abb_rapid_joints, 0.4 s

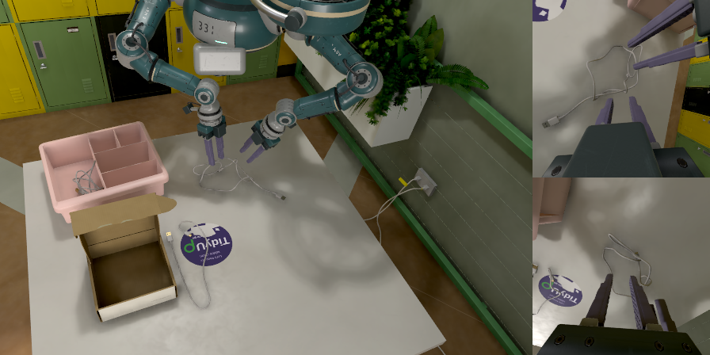R joints 66 3 -109 97 -122 66 -151, 225 62 852, 5 16 -99, -96 26 0, 30. L joints 59 68 -115 129 -129 34 -134, 166 139 854, 0 -44 -90, -42 -81 40, 29. Torso joints 633. Camera 1058 471 1762, -66 -19 -72, -38 92 10
T_ROB_R: MoveAbsJ [66.2,2.6,-109.5,97.0,-122.2,65.7,-150.6], vmax, fine, tool0;
T_ROB_R: g_MoveTo 30.2;
T_ROB_L: MoveAbsJ [59.1,68.3,-115.5,128.8,-129.2,34.3,-134.1], vmax, fine, tool0;
T_ROB_L: g_MoveTo 28.5;
Set_torso [633.1];

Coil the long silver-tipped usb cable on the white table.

T_ROB_R: MoveAbsJ [66.2,2.6,-109.5,97.1,-122.2,65.7,-150.6], vmax, fine, tool0;
T_ROB_L: MoveAbsJ [60.1,65.1,-116.3,127.1,-127.5,32.9,-140.7], vmax, fine, tool0;
